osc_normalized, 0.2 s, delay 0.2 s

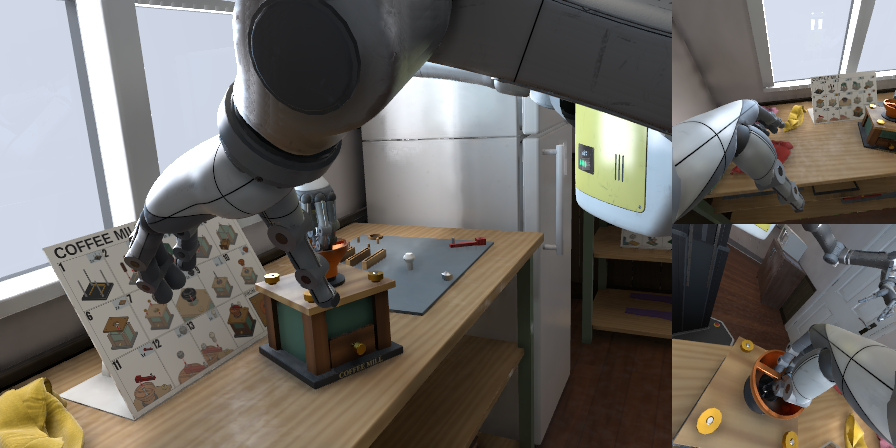R 547 -161 209, 1 6 -100, -42 90 5, 11, tips 16 36 133, 26 61 135, 6 65 135, -12 47 60. L 582 419 342, -9 -50 -86, -94 33 -10, 104, tips 9 10 133, 25 -112 135, 6 -113 135, -11 -113 131. Base. Camera 514 845 473, 0 -97 -23, -100 2 -8

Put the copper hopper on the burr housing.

[0.001, -0.007, -0.026, 0.000, 0.000, 0.000, 1.00, 0.000, 0.000, 0.000, 0.000, 0.000, 0.000, 0.000, 0.000, 0.000, 0.000, 0.000, 0.000, 0.000, 0.000, 0.000, 0.000, 0.000, 0.000, -1.00, 0.000, 0.000, 0.000, 0.000, 0.000, 0.000, 0.000, 0.000, 0.000, 0.000, 0.000, 0.000, 0.000, 0.000, 0.000]
